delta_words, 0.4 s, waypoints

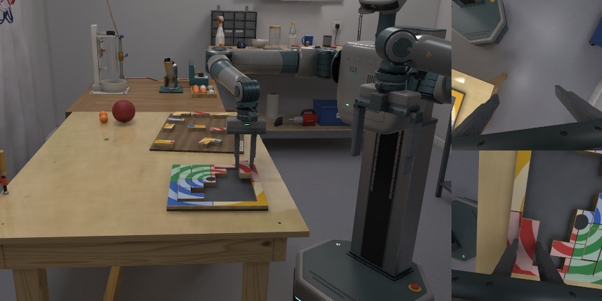R 78 568 1487, 0 100 0, -100 0 -6, 38. L 364 361 1005, 0 100 0, 58 0 -81, 128. Base. Camera 620, 1 33 94, 100 -2 0

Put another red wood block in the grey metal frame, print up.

R left 1 away 2 tipaway 0 close 12 L right 0 tipaway 0 B500500500
